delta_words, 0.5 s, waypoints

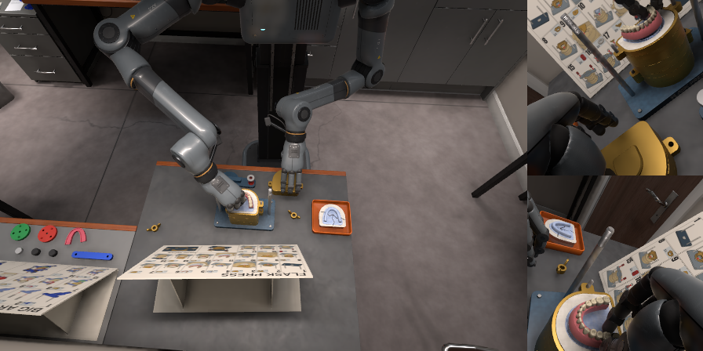R -87 805 377, 6 100 3, 77 -3 -64, 0, tips 17 37 123, 24 56 125, 6 45 63, -14 43 56. L 77 863 503, 1 100 0, 6 0 100, 96, tips 17 11 122, 29 -103 125, 6 -105 125, -18 -105 121. Base. Camera 926, 0 86 50, 100 0 0

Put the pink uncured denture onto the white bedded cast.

R right 0 open 8t500492500i500508500m500499504r500499503 L right 0t500501500i500498499m500500500r500500500 B500500500
